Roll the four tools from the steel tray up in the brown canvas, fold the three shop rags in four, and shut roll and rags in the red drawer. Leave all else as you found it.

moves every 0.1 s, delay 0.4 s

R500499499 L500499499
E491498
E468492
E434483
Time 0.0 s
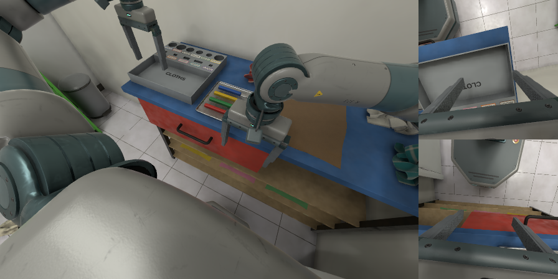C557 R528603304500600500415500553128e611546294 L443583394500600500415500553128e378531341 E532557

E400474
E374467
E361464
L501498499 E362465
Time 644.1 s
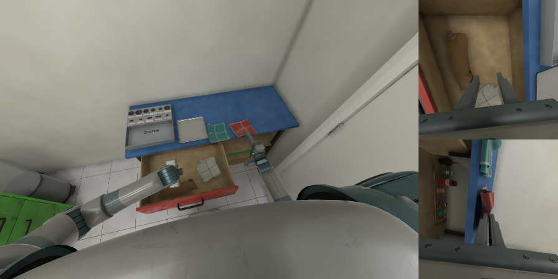C558 R561697385479514597497401513004e585653242 L454707323491591540481459589046e388638252 E488558

L500500500500500500500e493474538
L510497505504500501500e505485531
L522495511508500502500e518499524
L533492516512500502500e530510517
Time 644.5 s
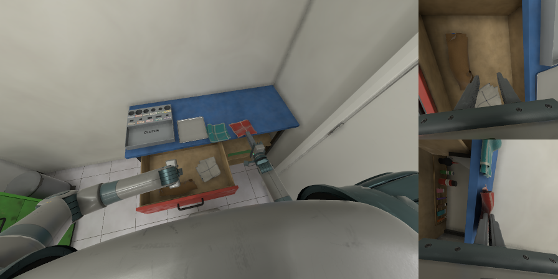C558 R562697385479514597497401513004e585653242 L454707323492591540481459589046e383630263 E488558

L538490519514500503500
L540490520515500503500
L541490520515500503500
L541489520515500503500
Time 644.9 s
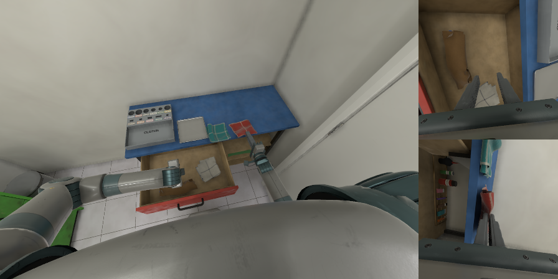C558 R562697384479514597497401513004e585653242 L458706325491589544481455587046e384625273 E488558

L541489520515500503500
L541489520516500503500e544513510
L541489520516500503500e545511510
L540489520516500503500e545510510
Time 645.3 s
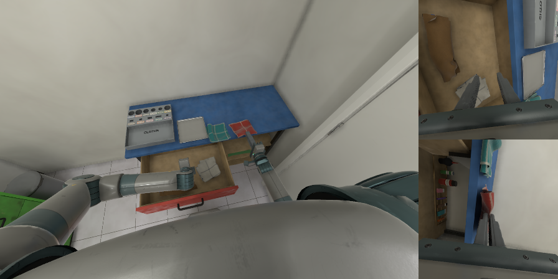C558 R561697384479514597497401513004e584653242 L470703332488581557483442579046e395630277 E488558

L540489520515500503500e546509508
L538493522514500503500e545507508
L535497525513500503500
L533501527512500503500
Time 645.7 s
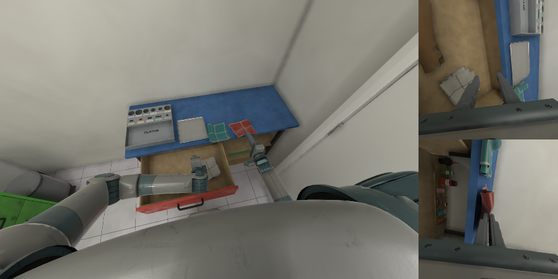C558 R561697385479514597497401513004e584653242 L482700338485570569485429569046e409634280 E488558

L531502529512500502500
L531503529512500502500
L530503529512500502500
L531503529512501502500
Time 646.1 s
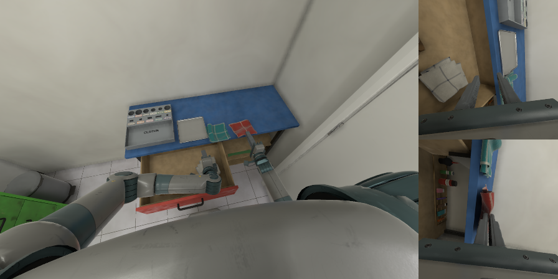C558 R561697385479514597497401513004e584653242 L494699346483559579487419557046e423637282 E488558

L531503528511501502500e549496504
L531503528511501502500
L530503527511500502500e554491504
L522501520e543492503
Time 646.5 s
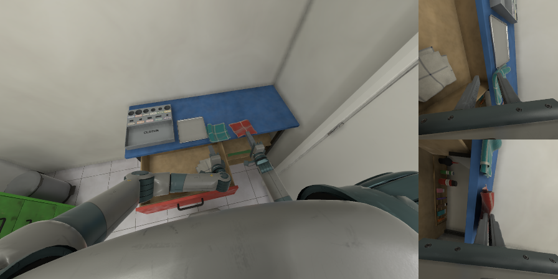C558 R561697384479514597497401513004e584653242 L504700355481548586489412546046e436638283 E488558

L513500512505500501500
hold
L500499501
hold
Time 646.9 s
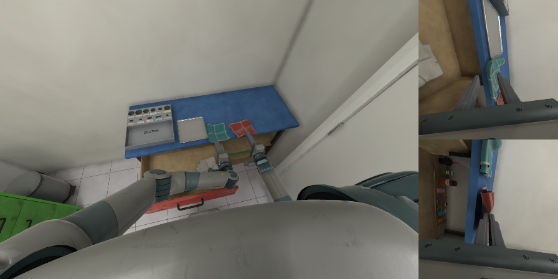C558 R561697384479514597497401513004e584653242 L513702364480536591492407535046e452637284 E488558

hold
hold
L498500502499502499500
L496501504499504498500
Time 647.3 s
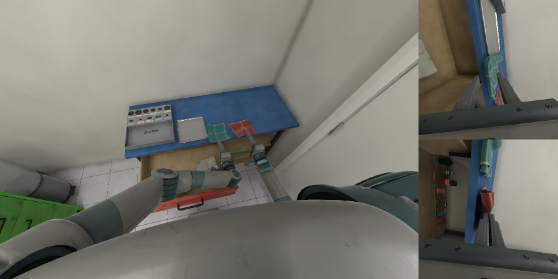C558 R561697384479514597497401513004e584653242 L515702366480534592492406533046e459635285 E488558

L494502507498505498500
L494502508498506497500
L495502509498506497500
L495502509498506497500
L496502509498505498500
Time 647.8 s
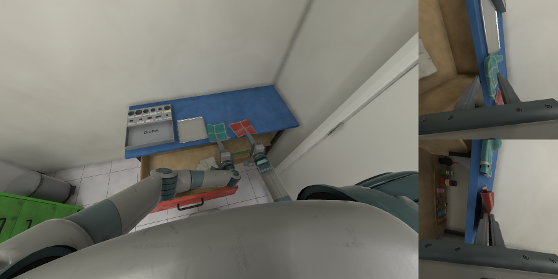C558 R561697384479514597497401513004e584653242 L515702367481534592492406533046e457635285 E488558

L497501510
L498501510498502499500
L499501511
L499501511498501499500
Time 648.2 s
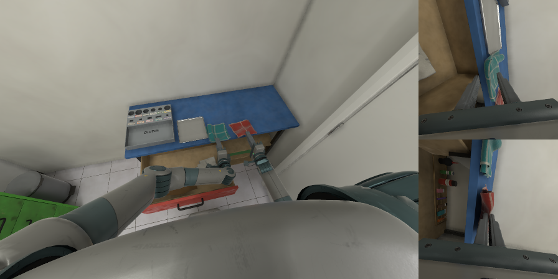C558 R561697384479514597497401513004e584653242 L513703370488537592492407536046e451634287 E488558

L499501510498501499500
L499500507
hold
hold
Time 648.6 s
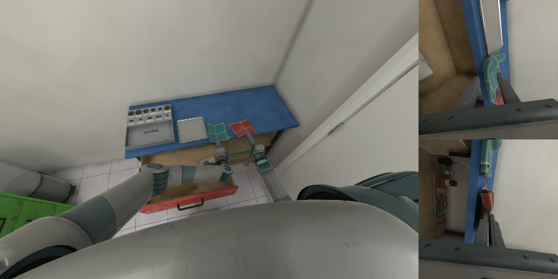C558 R561697384479514597497401513004e584653242 L513704373491539592492408538046e449633289 E488558

hold
hold
hold
hold
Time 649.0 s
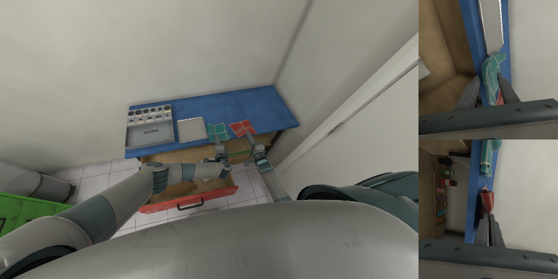C558 R561697384479514597497401513004e584653242 L513704376492540591491409540046e450632290 E488558

hold
L498499499
hold
hold
L499498499
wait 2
L500500498500500500491
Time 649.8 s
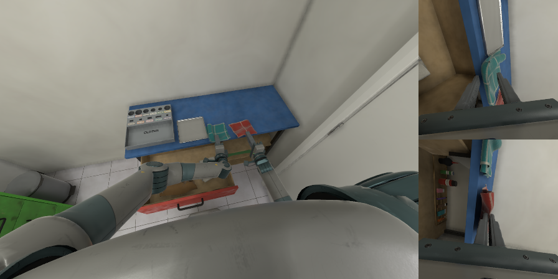C558 R561697384479514597497401513004e584653242 L513704376492541591491409540046e449632290 E488558

L500501497500500500483
L501502496
L500502496500500500491
L500502496
L500502496501500500493
L500502496
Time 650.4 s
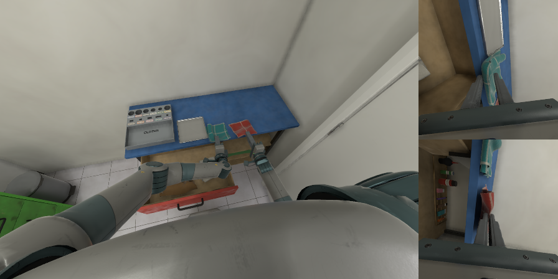C558 R561697384479514597497401513004e584653242 L513704376492541591491409540029e449632290 E488558

L500502497500500500495
L500501497
L500501498500500500495
L500501498
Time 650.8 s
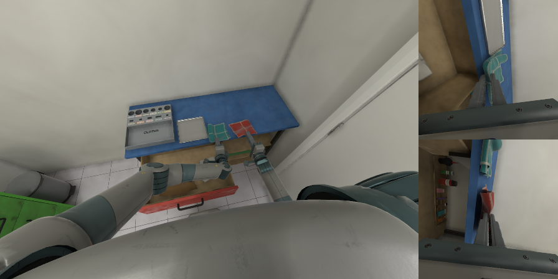C558 R561697384479514597497401513004e584653242 L513705375492541591491409540013e450633289 E488558

L500502497
hold
L500502497
hold
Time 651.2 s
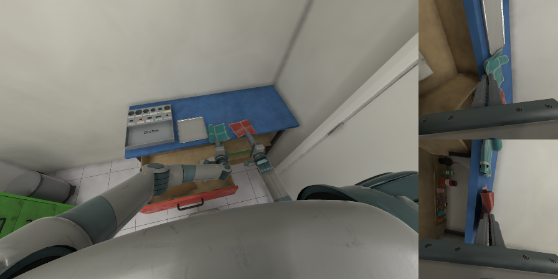C558 R561697384479514597497401513004e584653242 L513706375492540591491409540004e450633289 E488558

hold
hold
L500497496498501499500
L500492496e490496507
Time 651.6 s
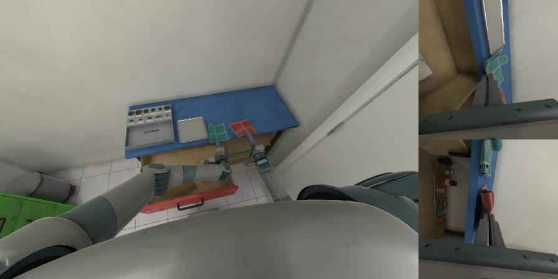C558 R561697384479514597497401513004e584653242 L513706375492539592492408538005e451634289 E488558

L500487496497501499500
L500483497
L499481499498500499500
L499479502
L498478504499500499500
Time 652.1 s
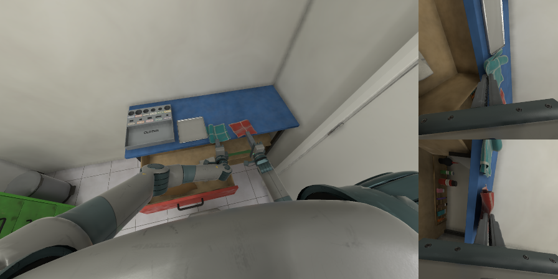C558 R561697384479514597497401513004e584653242 L513705374493540591491408539004e450633289 E488558

L499478505498500499500
L499477505
L499476505498500500500
L498477506497500500500e491488513
